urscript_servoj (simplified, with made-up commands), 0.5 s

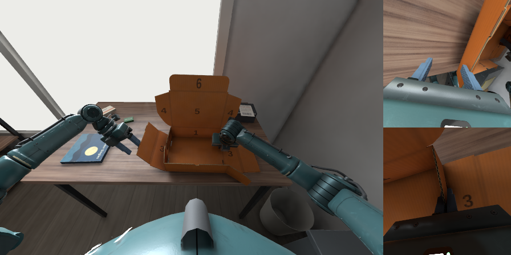R joints 46 26 -58 89 32 -81 53, 553 -132 27, 41 0 -91, -5 -100 -2, 3. L joints 44 52 -44 87 93 -84 21, 476 258 88, -3 -52 -86, -2 -86 52, 70. Torso joints 313. Base. Camera 113 2 547, 74 2 -67, 3 -100 0
right: servoj([0.7985, 0.4555, -1.0167, 1.5596, 0.5601, -1.4054, 0.9278])
right: rq_move(249)
left: servoj([0.7660, 0.9083, -0.7733, 1.5173, 1.6195, -1.4658, 0.3637])
left: rq_move(93)
set_torso([0.313])
set_base([0.000, 0.000, 0.0000])

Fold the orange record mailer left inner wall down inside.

right: servoj([0.7848, 0.4449, -1.0353, 1.5322, 0.5299, -1.3826, 0.9245])
right: rq_move(248)
left: servoj([1.0202, 0.7524, -0.9561, 1.6806, 1.3614, -1.6904, 0.7659])
left: rq_move(92)
set_base([0.000, 0.000, 0.0001])
